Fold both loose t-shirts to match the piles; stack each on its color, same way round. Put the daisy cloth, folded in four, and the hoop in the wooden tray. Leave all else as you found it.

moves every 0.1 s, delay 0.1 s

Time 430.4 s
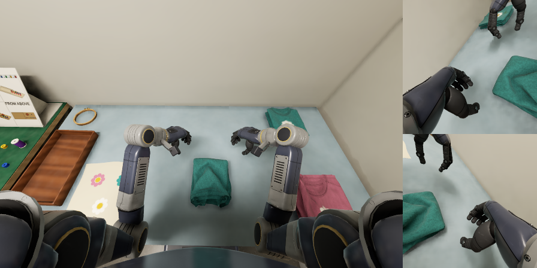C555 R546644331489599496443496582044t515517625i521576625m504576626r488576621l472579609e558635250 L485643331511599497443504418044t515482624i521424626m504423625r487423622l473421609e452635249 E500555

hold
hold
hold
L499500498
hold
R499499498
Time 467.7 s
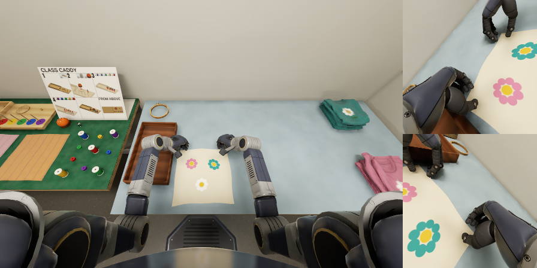C555 R533682349491599496456500590022t515528624i521564626m504566625r487562622l472567609e558635252 L480682346509599495444500417024t515473624i521433625m504434624r488436622l472435609e453635252 E500555

R502502495t500504500i500495500m500496501r500494500l500494500 L498502496t500496500i500504500m500504500r500505500l500505500
R501502495t500504500i500495500m500496500r500494500l501494500 L498502495t500496500i500504500m500504500r500505500l501505500
R501502495t500505500i500494500m500495500r500494499l501494500 L498502495t500496500i500504500m500504500r500505500l501505500
R502502495t500505500i500494500m500495500r500494499l500494500 L498502495t500496500i500504500m500504500r500506500l500505500
R502502495t500505500i500494499r500494500l500494500 Lt500496500i500504500r500506500l500505500
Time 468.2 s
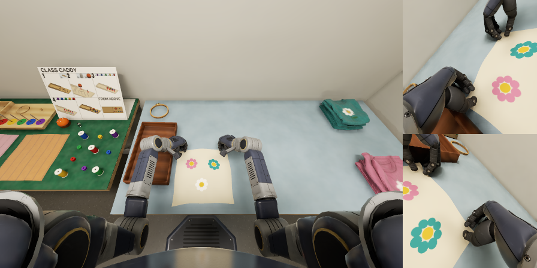C555 R534682348491599496456500590009t515534624i521555626m504560625r487553622l473557610e558635250 L479682345509599495444501417012t515466624i521440625m504439625r488444622l473443609e453635251 E500555

R502502496t500505500i500494499m500496501l500494500 L499502496t499496500i500504500m500503501r500506500l500505500
R501502497t500505500i500495499m500496501 Lt499497500i500504500m500503501r500506500l500505500
Rt499506500m500495500 Lt500496500i500505500m500504501
Rt500507499m500495500 Lt500496500i500505500m500504500
Rt500508499m500495500 L499502497t500496500i500506499m500505500
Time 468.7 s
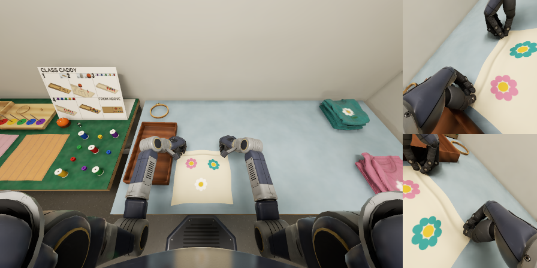C555 R534682347491599496456500590000t515539625i521549625m504553625r487547622l472549610e558636250 L479682344509599495444501417001t515461624i521445626m504444625r487453622l472451609e453635250 E500555

Rt500508499m500495500 Lt500495500i500506499m500505500
Rt501509497i499496498m500499499 Lt500494500i500506499m500505500
Rt502523491i498488495m500495497 Lt500494499m500506499
Rt504534485i498482492m500492496 Lm500507499
Rt505537482i498480490m501491496 Lt500489496i499507497m500504498
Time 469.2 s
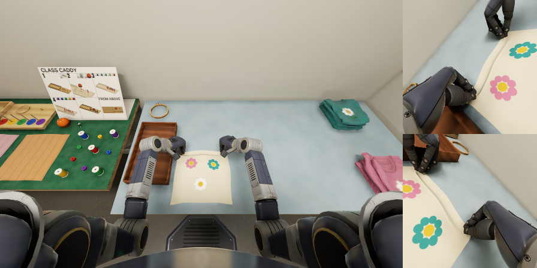C555 R534682347491599495456500590000t514542625i520549625m504549624r487547622l472549610e558636250 L478682344509599495444501417000t515458626i522449626m504448626r487454622l472451609e453635250 E500555

Lt502477491i498513494m501507496
Lt503466485i497518492m501509495
Ri496479490 Lt504464483i496519491m501510495
hold
Lt505466483m501511495
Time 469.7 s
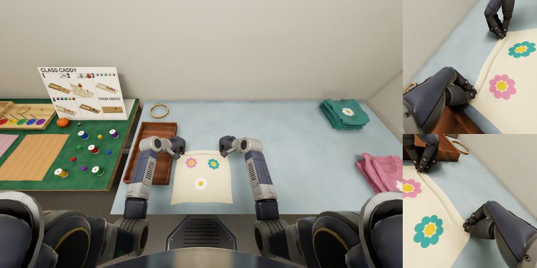C555 R534682347491599495456500590000t515546625i523551626m506547624r487547622l472549610e558636250 L478682344509599495444501417000t514455625i522451625m504449625r487454622l472451609e453635250 E500555

hold
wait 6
R500501498 L501502498
R500497498501500501500 L501499498
R500493498 L501494497501501499500
R501487497502500501500 L500489496502500498500
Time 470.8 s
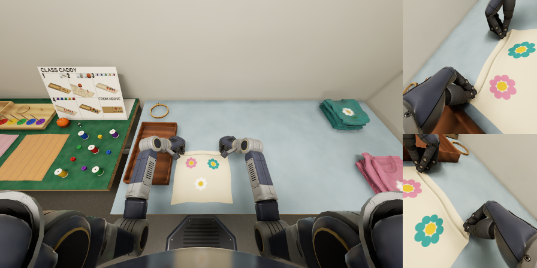C555 R534681346490599496456499590000t515546624i522552626m506547624r487547622l472549610e558636249 L478681344509599494444500417000t515454625i523451625m506448626r487454622l472451609e453635250 E500555

R501484495503500501500 L499484495503500498500
R500482492504500502500 L500481492503500498500
R500479489504500502500 L500480489504500498500t504469485i496517492m498511495
R501478484504500502500 L500479485504500497500t503477490i497513494m498509496
R501480482505500502500 L500480482504500497500t503483494i497510496m500507497
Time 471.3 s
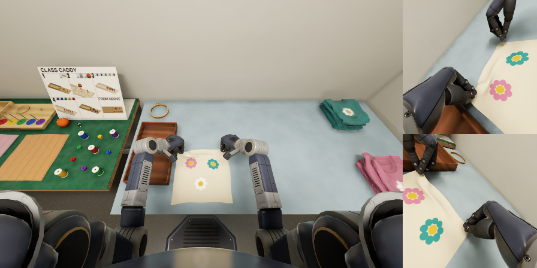C555 R534672343487599503456492590000t515546624i522552626m506547624r487547622l472549610e558636244 L478672340513599501444508417000t514454625i523451625m503449626r487454622l472451609e453636245 E500555

R500488488t500497500i499499499m498503501r500504500l500504500 L500487487503500498500t503482493i496510496m502507497
R500496495 Lt502484494i496509496
Rt500500499i499497499
Rt501516493i498489496m500498498
Rt502521491i498486495m500497498
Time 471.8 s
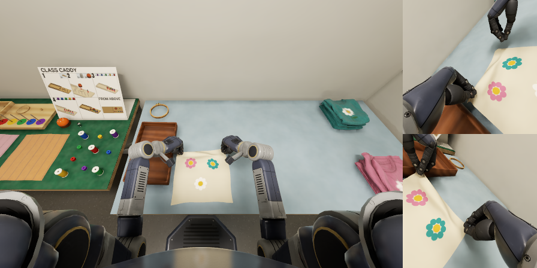C555 R534668339486599506457489589000t515543624i522553626m504548625r487551622l472553610e558635238 L478668336515599504444512418000t514453624i523451625m504449627r487454622l472451609e453636239 E500555

R500499499
hold
Rt502512495i499490496m500498499 L501499498
Rt502511496
Rt502512495
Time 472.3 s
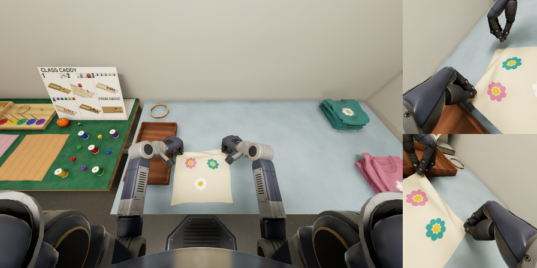C555 R534668339486599506457489589000t515546624i521553626m504548624r487551622l472553610e558635238 L479668336515599504444512418000t514453624i523451625m504448627r487454622l472451609e453636239 E500555

Rt502516493i499488495m501497499
hold
Rt503517492i498487494
Rt502518492i497487495m500496498
Rt503519491i497486494
Rt503518492
Rt503515493i500487494m501497498
Rt503516493i500486495
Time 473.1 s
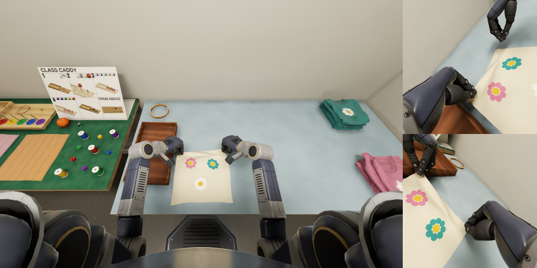C555 R534668339486599506457489589000t514547623i519554626m504548624r487551622l472553610e558635238 L479668336515599504444512418000t514453624i523451625m504448627r487454622l472451609e453636239 E500555

Rt503520491i499484494m501496498
Rt503522489i498483493m500495497
Rt503517492i500485494m500496498
Rt503516493i502485494
Rt503517492
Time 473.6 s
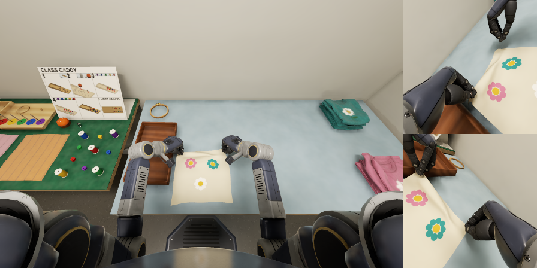C555 R534668339486599506457489589000t514547623i519554626m504549624r487551622l472553610e558635238 L479668336515599504444512418000t514453624i523451625m504448627r487454622l472451609e453636239 E500555

Rt503518492i499485494
Rt503519491i499484494
Rt503519491m500495498
Rt503516493i499486494m500496498
Rt502511496i497490496m500498499
Rt502510496
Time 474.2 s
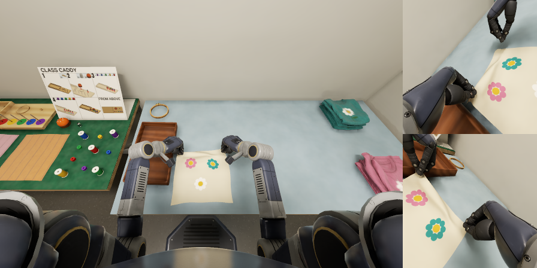C555 R534668339486599506457489589000t515548623i523552626m504548624r487551622l472553610e558635238 L479668336515599504444512418000t514453624i523451625m504448627r487454622l472451609e453636239 E500555

Rt502514494i497488495m501497498
Rt502513494
Rt502515494
Rt503518492i499485494m500496498
Rt503519491i499484494m500495498
Rt503516492i499486494m500496498
Rt502512495i498488495m500497499
Rt502511495
Rt503515493i498486495m501496498
Rt503514494i498487495
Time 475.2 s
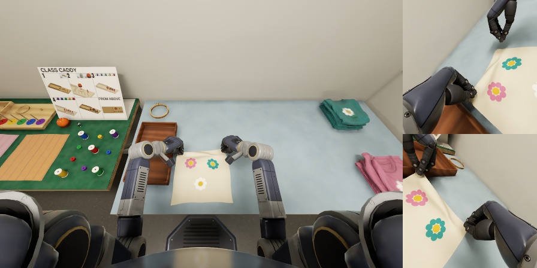C555 R534668339486599506457489589000t514548623i522553626m504549625r487551622l472553610e558635238 L479668336515599504444512418000t514453624i523451625m504448627r487454622l472451609e453636239 E500555

Rt502513494i498487495m501497498
Rt502512495i498488495
Rt502514494i499486495
Rt503516492i499485494m500496498
Rt502515493i498486494
Rt502512494i497488495m500497498
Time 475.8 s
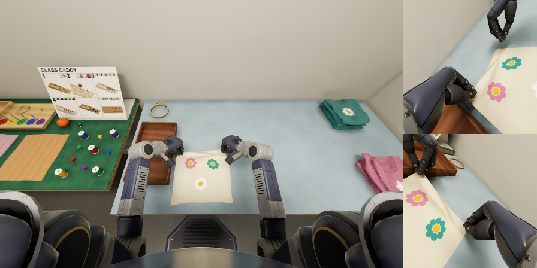C555 R534668339486599506457489589000t515548623i523553626m504549625r487551622l472553610e558635238 L479668336515599504444512418000t514453624i523451625m504448627r487454622l472451609e453636239 E500555

Rt503516493i497487495m500496498
Rt503519491i498484493m501495497
Rt503518492m501495498
Rt503514493i498487494m501496498
Rt503516492i497486494m500495498
Rt503517491
Rt503519490i497484493m500494497
Rt503516492i498485494m501495497
Rt503515493i496487495m501496498
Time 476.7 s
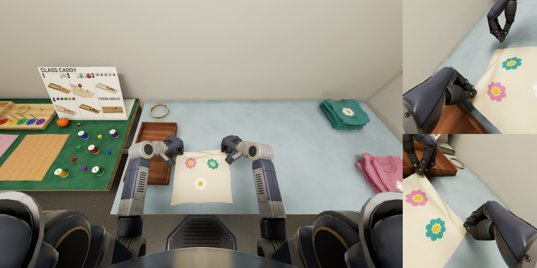C555 R534668339486599506457489589000t514550622i523552626m503549625r487551622l472553610e558635238 L479668336515599504444512418000t514453624i523451625m504448627r487454622l472451609e453636239 E500555

Rt503515493
Ri496488495
Rt504513495i499487495
Rt504512495i499487495
Rt503509496i499489495m501496498
Rt503506498i498491497m501497499
Rt503509496i499490496m501496498
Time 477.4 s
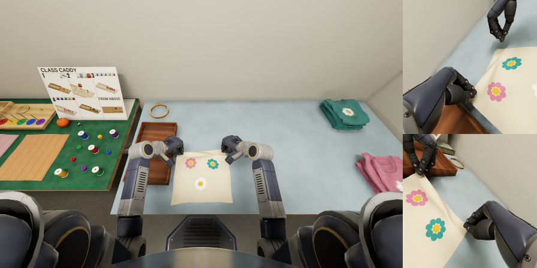C555 R534668339486599506457489589000t514550622i522552626m504550625r487551622l472553610e558635238 L479668336515599504444512418000t514453624i523451625m504448627r487454622l472451609e453636239 E500555

Rt503511495i498489495
Rt502503499i498493497m500498499
Rt502497501i499498499m500500499
Rt502502499i499496498m500499499
Rt503506498i499493498m501498499
Rt503510496i499492496m501497498
Rt503511495i498490496m501496498
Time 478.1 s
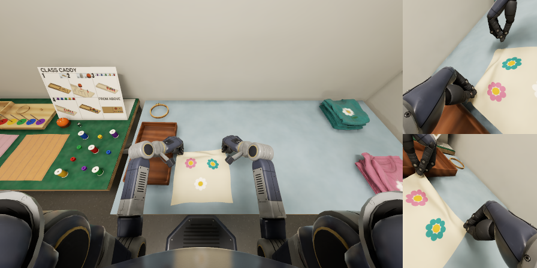C555 R534668339486599506457489589000t513549622i522551626m504550625r487551622l472553610e558635238 L479668336515599504444512418000t514453624i523451625m504448627r487454622l472451609e453636239 E500555

Rt504514493i498488494m501495497
Rt504520490i498484493m501493496
Rt505521489
Rt505523488i498482492m500491496
Rt505520489i499483492m500492496
R498500500499500500500t504508495i500495497m500500498r500507501l499506501
R497501502t504484502i501511500m501514500r500517501l499516501
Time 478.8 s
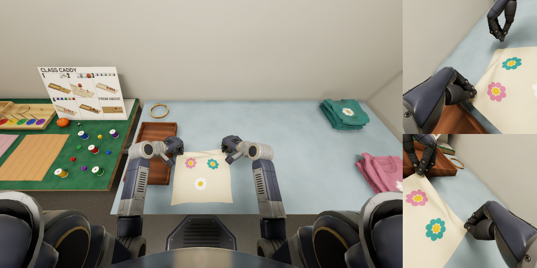C555 R534668339486599506457489589000t512551622i519551625m503551625r487551622l472553610e558635238 L479668336515599504444512418000t514453624i523451625m504448627r487454622l472451609e453636239 E500555

R495503505498500499500t503468504i501521501m499523502r500520500l499521500
R494504506497500498500t502469504i500521500m500517501r501518499l500517499
R494505506496500498500t501480501i501515500m501512500l501510499
R495507505496500498500l501505499
R496508504496500498500t500496500i500502500m501504500
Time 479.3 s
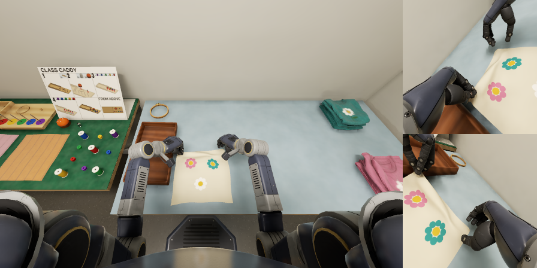C555 R532670341488599501456494590037t515521624i521574626m503572625r488575622l471576610e558636243 L479668336515599504444512418000t514453624i523451625m504448627r487454622l472451609e453636239 E500555

R498509503497500499500
R499511503
R500513502
R500513500500500499500
R500513499
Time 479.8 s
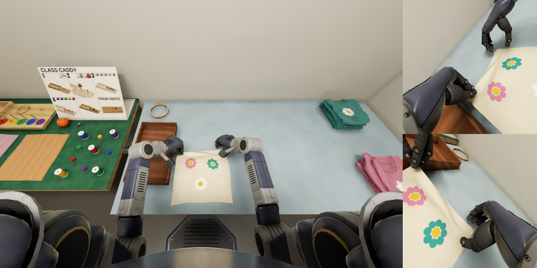C555 R531676343490599496456499590044t515517624i521576626m504576625r488577622l472579609e558636247 L479668336515599504444512418000t514453624i523451625m504448627r487454622l472451609e453636239 E500555

R500512499500500500500
R500510499
R501508499
R500505499
R500503499
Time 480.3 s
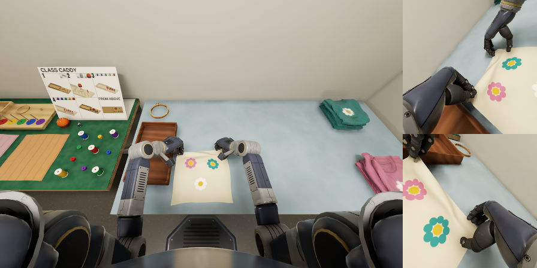C555 R531682344490599496456499590044t515517624i521576626m504576625r488577622l472579609e558636246 L479668336515599504444512418000t514453624i523451625m504448627r487454622l472451609e453636239 E500555

hold
hold
Rm500502501
Rt500501500
hold
Rm499502501
Rm499503501
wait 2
R501503497t500505500i500494500m500496501r500495500l501495500
R502503496
R502503495t500505500i500494500m500495500r500495500l500495500
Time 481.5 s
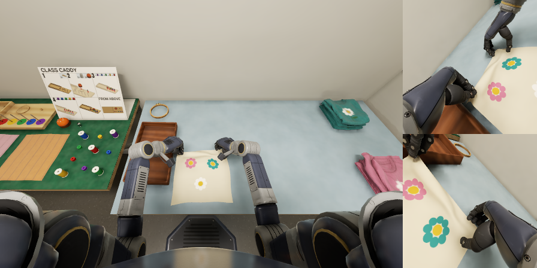C555 R531682344490599497456499590042t515518624i521575626m504575625r488575622l472577609e558636247 L479668336515599504444512418000t514453624i523451625m504448627r487454622l472451609e453636239 E500555

R502503495t500504500i500494500m500495500r500495500l500495500
R502503495t500504500i500494500m500495500r500495500l500495500
R502503495t500504500i500494499m500496500r500495500l500495500
R502503495t500504500i500494499m500496500r500495500l500495500
R502503495t500504500i500495500m500496501r500495500l500495500
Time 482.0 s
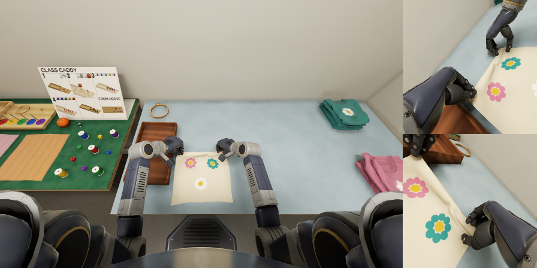C555 R532682343490599497456499590025t515525624i521564625m504567625r488567622l472569609e558636245 L479668336515599504444512418000t514453624i523451625m504448627r487454622l472451609e453636239 E500555

R501503495t500503500r500495500l500495500
R501503495t500504500i500496500m500496500r500495500l500495500
R502503495t500504500i500495500m500496500r500495500l500495500
R502503495t500504500i500495500m500496501r500495500l500495500
R502503495t500504500i500495500m500497501r500494500l500495500
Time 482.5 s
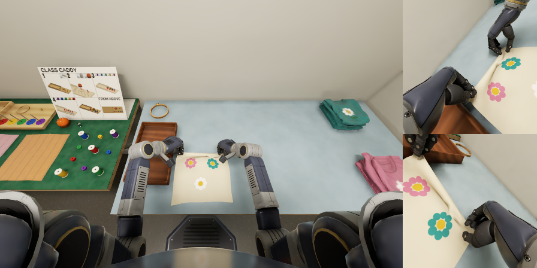C555 R532682341490599497456499590013t515532624i521557625m504561625r488559622l472560609e558636244 L479668336515599504444512418000t514453624i523451625m504448627r487454622l472451609e453636239 E500555

R502503495t500504501i500494500m500496501r500494500l500495500
R502503495t500504500i500494499m500496500r500494500l500495500
R503503495t500505500i500494498m500496500r500494500l500494500 Lt503483493i497511495
R502503496t500506500m500496501l501495500 Lt503479491i497513494m501509495
Ri500496499m500496501 Lt504476490i497515494m501510495
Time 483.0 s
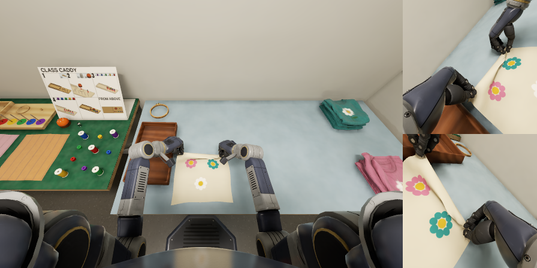C555 R533682340490599497456499590001t515537625i521551626m504555625r488549622l472552609e558636242 L479668336515599504444512418000t514453624i522451625m504448627r487454622l472451609e453636239 E500555

Rt500502499m500498500 Lt505473488i497516493m501511495
Rt501516495i499492497m500497498 Lt505471486i496517492m500512494
Rt503528488i498486494m500494496 Lt505468483i496519490m500513493
Rt504537482i497481491m500491495
Lt505477489i497515493m503511494
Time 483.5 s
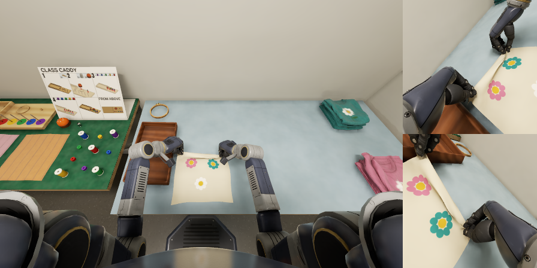C555 R533682340490599497456499590000t515538625i522551626m504552625r488547622l473549609e558636242 L479668336515599504444512418000t512451624i522452625m502448627r487454622l472451609e453636239 E500555

R501503498m501491496 Lt505486495i498510496m504509496
Lt504489495i498509496
hold
hold
Lt503487495
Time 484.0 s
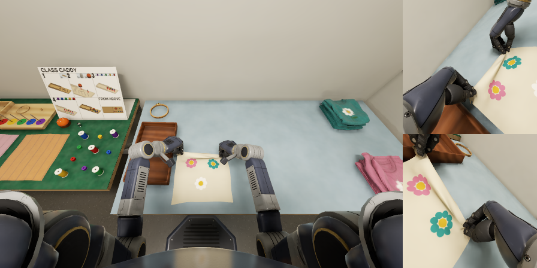C555 R533682340490599497456499590000t515539625i523552626m504553625r488547622l473549609e558636242 L479668336515599504444512418000t513450623i522451625m504448628r487454622l472451609e453636239 E500555

hold
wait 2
R500498497500500500500
R501492496501500501500
R501486495503500502500
R501482494504500502500
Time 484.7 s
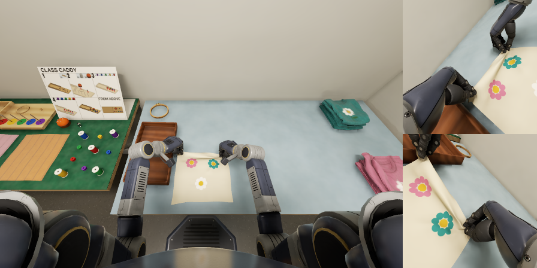C555 R533680338489599498456497590000t514541624i523551626m504553625r488547622l473549609e558636241 L479668336515599504444512418000t513450624i522451625m504448628r487454622l472451609e453636239 E500555

R500482491505500502500
R500484488505500502500
R500487488504500502500
R500490490503500502500
R500495494
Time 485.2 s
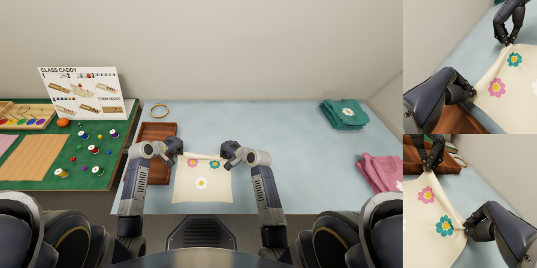C555 R533672334486599506456488589000t514542624i523551626m504553625r488547622l473549609e558635233 L479668336515599504444512418000t513450624i522451625m504448628r487454622l472451609e453636239 E500555

hold
hold
hold
R500499499
hold
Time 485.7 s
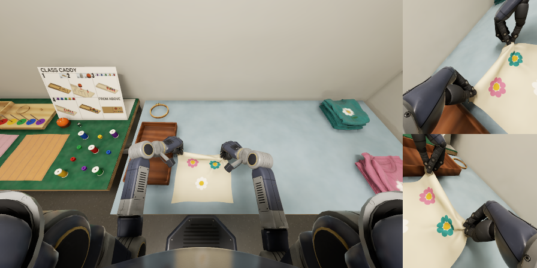C555 R533671333485599507457487589000t514542624i523551626m504553625r488547622l473549609e558635231 L479668336515599504444512418000t513450624i522451625m504448628r487454622l472451609e453636239 E500555

hold
hold
hold
hold
hold
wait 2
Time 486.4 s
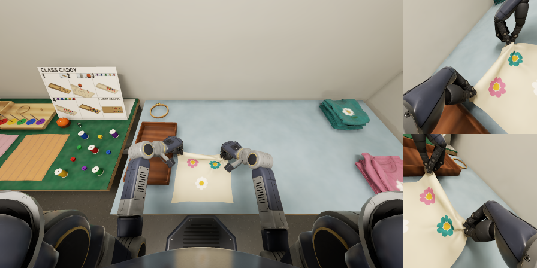C555 R533671333485599507457487589000t514542624i523551626m504553625r488547622l473549609e558635231 L479668336515599504444512418000t513450624i522451625m504448628r487454622l472451609e453636239 E500555

hold
hold
hold
hold
hold
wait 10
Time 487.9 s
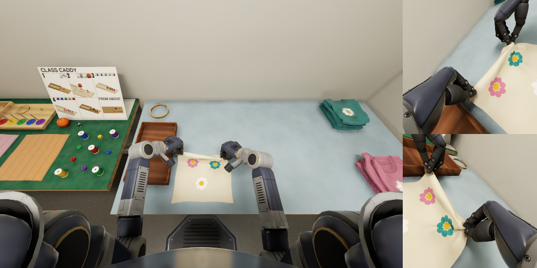C555 R533671333485599507457487589000t514542624i523551626m504553625r488547622l473549609e558635231 L479668336515599504444512418000t513450624i522451625m504448628r487454622l472451609e453636239 E500555

hold
hold
hold
hold
hold
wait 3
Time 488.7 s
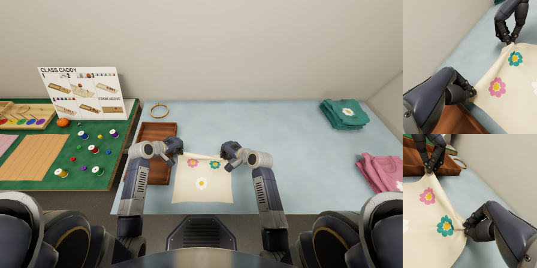C555 R533671333485599507457487589000t514542624i523551626m504553625r488547622l473549609e558635231 L479668336515599504444512418000t513450624i522451625m504448628r487454622l472451609e453636239 E500555

hold
hold
hold
hold
hold
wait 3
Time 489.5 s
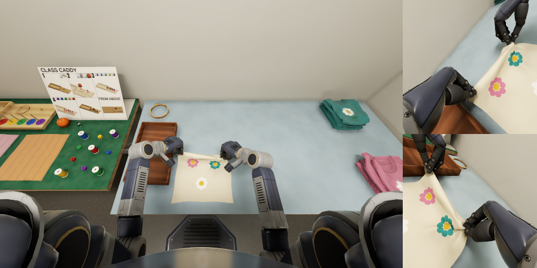C555 R533671333485599507457487589000t514542624i523551626m504553625r488547622l473549609e558635231 L479668336515599504444512418000t513450624i522451625m504448628r487454622l472451609e453636239 E500555

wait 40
R500498496 L500497495
R500496492501500500500 L500495491501500499500
R500495489502500501500 L499494486502500498500
R500494486503500502500 L499493482503500498500
R501494482504500502500 L499494477504500498500
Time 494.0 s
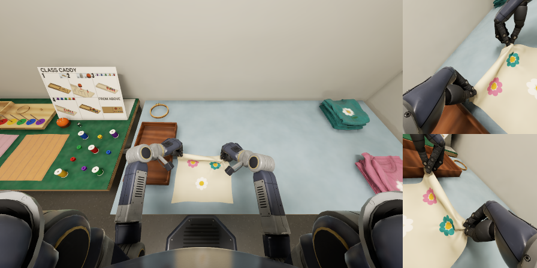C555 R533669330484598508457485589000t514542624i523551626m504553625r488547622l473549609e558634228 L479666332517598506445514418000t513450624i522451625m504448628r487454622l472451609e453635235 E500555

R501495479505500502500 L500495473504500497500
R500497477506500502500 L500497471504500497500
R500499476506500503500 L499498471505500496500
R500501477505500503500 L499500471505500496500
R500502478505500503500 L499502471505500497500
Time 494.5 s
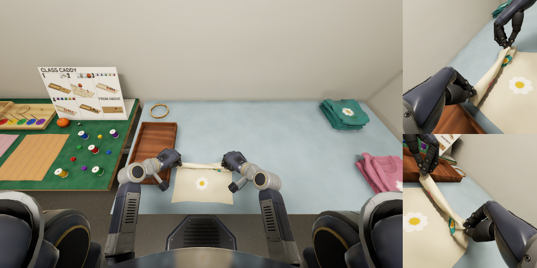C555 R533667319480596518458475587000t514542624i523551626m504553625r488547622l473549609e557629213 L479664318523596514446525420000t513450624i522451625m504448628r487454622l472451609e455631218 E500555

R500504478505500503500 L499505471505500497500
R500507478506500503500 L499509472505500496500
R500509478506500502500 L500511474505500496500
R501510479505500502500 L500513474505500496500
R501512481505500503500 L499516476505500496500
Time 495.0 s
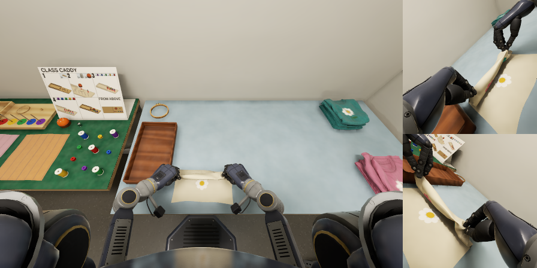C555 R533671308475593528459464584000t514542624i523551626m504553625r488547622l473549609e560620199 L479668304529593524448536423000t513451624i522452625m504448628r487454622l472451609e456621199 E500555

R501514483506500503500 L499518478505500497500
R501514486505500502500 L499517482505500497500
R501512489504501502500 L499515487504500497500
R500510492503500502500 L500513491503500498500
R499507495502500501500 L500510494502500499500
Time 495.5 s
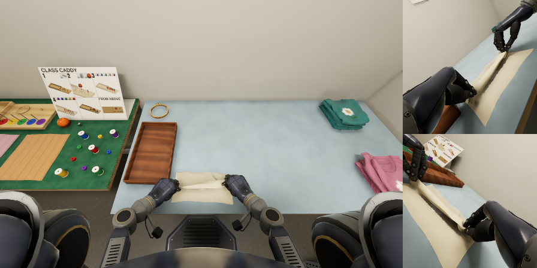C555 R533677300471589536461455580000t513542624i523551626m504553625r488547622l473549609e565614192 L478676294534589532451545426000t513451624i522452625m504448628r487454622l472451609e457614192 E500555

R499503498 L500505497
hold
R500500500
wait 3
L500500501
R500500501 L501501501
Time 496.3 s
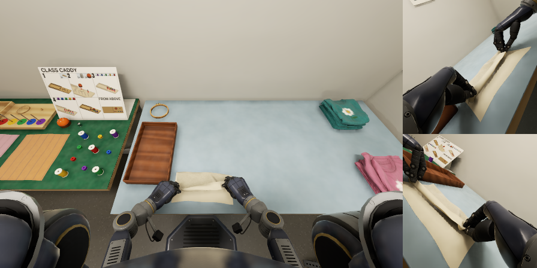C555 R533679300470588537462453580000t513542624i523551626m504553625r488547622l473549609e563614192 L478678293535588533451547426000t513451624i522452625m504448628r487454622l472451609e458614192 E500555

hold
L500500500
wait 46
L500501498
R500501499 L499501496
L499502495
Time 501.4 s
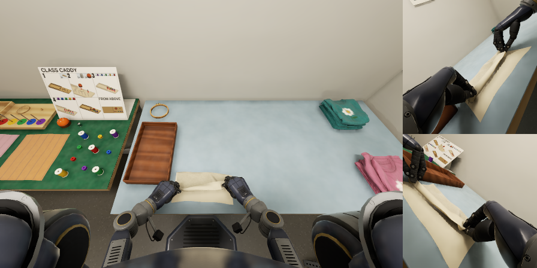C555 R533679300470588537462453580000t513542624i523551626m504553625r488547622l473549609e563614192 L479679293535588533451547426000t513451624i522452625m504448628r487454622l472451609e458614192 E500555

R499501499 L499502496
hold
R500501500 L500500499
hold
hold
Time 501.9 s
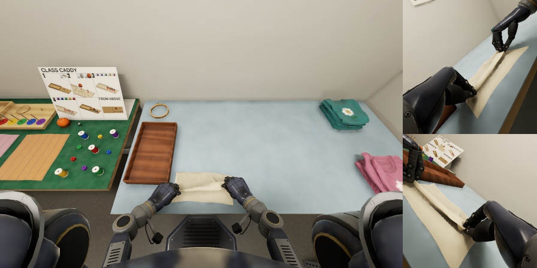C555 R533679299470588537462453580000t513542624i523551626m504553625r488547622l473549609e563614192 L478679291535588532451547426000t513451624i522452625m504448628r487454622l472451609e459613191 E500555

hold
R500500500498500499500 L500500500498500501500
R500499499495500498500t505525488i497486494m500495497r499504500l498504501 L499499499496500503500t503493497i499504498m500504496r500496500l499496501
R500498500492500496500t503504497i499503499m500507499r498517502l497513501 L499498499493500505500t502510501i500492501m500490500r499484501l498489501
R499498500490499495500t502483500i500519500m500518500r499527502l499523501 L500499499490499507500t502521501i499478501m500481498r500476500l499478501
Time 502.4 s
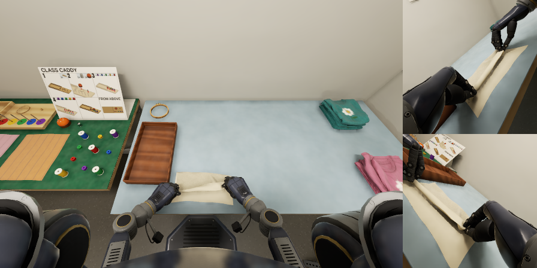C555 R533679299472590532460458582000t513542624i523551626m504553625r487550622l472552610e566614192 L478679291532590529449542425000t513450623i523451625m503447627r487451622l472449610e458613191 E500555

R499497501488500494500t502477500i500522499m501520500r500518499l501522499 L500499499488498507500t503525502i500477501m501485499r500478500l501478500
R500498500487501494500t501477501i498518499r502506498 L499499499488498508500t502523500i499482498m501488498r501487499
R501499500486501493500t500489500m500506500r501504498l501506499 L499499499488499508500t500513500i499491499l502493499
R500500500486500493500t500497500i499502500 L499499499488498508500m500496500
R501501500486501494500r500504500 L499500499487498508500r500499500
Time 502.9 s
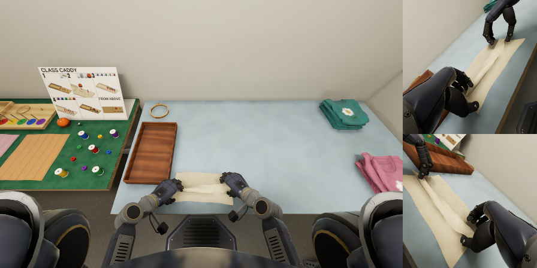C555 R534679298483598510457483589041t515519624i521574625m504574625r488572622l472576609e560617195 L477679290518598509447517417038t515480625i521426626m504426625r488426622l473424610e458614191 E500555

R501501499486502494500 L500500499487498508500
R500501499487503494500 L500501499488497508500
R500501499489503495500 L499501499489497507500
R500501499491502496500 L499501499491498505500
R500501499493501497500 L500501499494499504500
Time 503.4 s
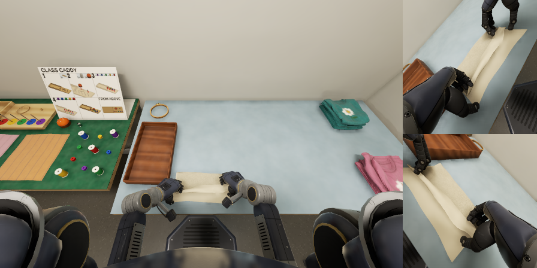C555 R534679297494599488461509592041t515519624i521574625m504575625r488575622l472577609e554623203 L477679288505599487451491413040t515481625i521426626m504425625r488425622l473423610e462618197 E500555

R500500496 L500501497
R500500492 L500500494
R500500488 L500499490500500500500
R500499484 L500499488
R500499480 L500499485
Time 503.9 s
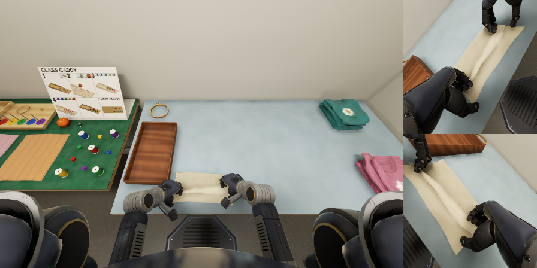C555 R534680293495599483462514591041t515519624i521574625m504575625r488575622l472577609e554623203 L477680285502599483452486413040t515481625i521426626m504425625r488425622l473423610e463618197 E500555

R500500477 L500498483
R501499474 L499496482
R501498473 L499495484
R500497477 L498493490500502499500e501491492
R501496483500499500500 L497491497501504499500
